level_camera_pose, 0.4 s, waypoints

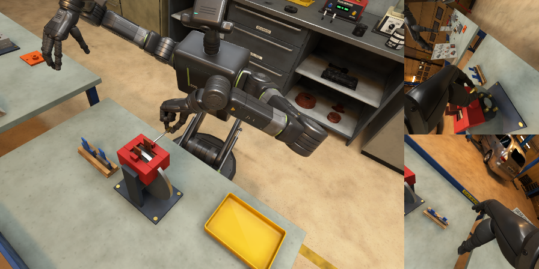R -370 434 674, 0 100 0, -49 0 -87, 96, tips 15 -12 123, 21 106 124, 4 106 125, -13 107 122, -28 104 102. L -47 563 521, -26 94 -24, 80 7 -60, 2, tips 15 -35 124, 16 -58 125, 6 -45 63, -10 -43 56, -22 -42 51. Base. Camera 828, 8 74 66, 99 -10 0
R407609418500600500451500413096t500500500i500500500m500500500r500500500l500500500 L488641380474594476580507440002t500500500i500500500m500500500r500500500l500500500 B500500500

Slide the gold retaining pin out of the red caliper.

L489642381474594477580507440001t506469486i505530484
